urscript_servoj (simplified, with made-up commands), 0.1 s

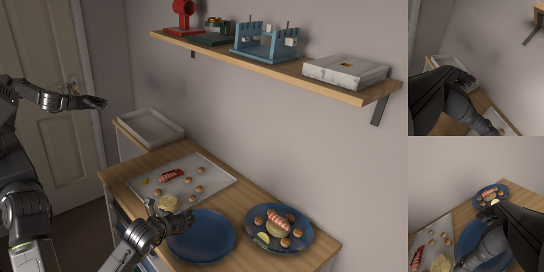R joints -20 51 47 125 81 -64 70, 436 -385 231, 45 78 -43, 80 -57 -18, 81, tips 13 -10 103, 18 89 104, 3 90 105, -11 90 102, -24 88 86. L joints 140 63 -109 143 -125 81 -11, 468 181 395, 76 -54 -36, -54 -84 11, 81, tips 13 10 103, 18 -89 104, 3 -89 105, -11 -90 102, -24 -88 86. Torso joints 666. Base. Camera 43 -962 903, 57 66 -49, 76 -65 3
right: servoj([-0.3531, 0.8888, 0.8222, 2.1738, 1.4163, -1.1107, 1.2152])
right: rq_move(0)
right: set_thumb([0.013, -0.010, 0.103])
right: set_index([0.018, 0.089, 0.104])
right: set_middle([0.003, 0.090, 0.105])
right: set_ring([-0.011, 0.090, 0.102])
right: set_little([-0.024, 0.088, 0.086])
left: servoj([2.4505, 1.1041, -1.9017, 2.4964, -2.1775, 1.4105, -0.1876])
left: rq_move(0)
left: set_thumb([0.013, 0.010, 0.103])
left: set_index([0.018, -0.089, 0.104])
left: set_middle([0.003, -0.089, 0.105])
left: set_ring([-0.011, -0.090, 0.102])
left: set_little([-0.024, -0.088, 0.086])
set_torso([0.666])
set_base([0.000, 0.000, 0.0000])

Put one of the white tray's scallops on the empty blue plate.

right: servoj([-0.3549, 0.8859, 0.8268, 2.1745, 1.4188, -1.1126, 1.2125])
left: servoj([2.4530, 1.1021, -1.8994, 2.4990, -2.1745, 1.4138, -0.1856])
set_base([0.037, 0.041, -0.0021])
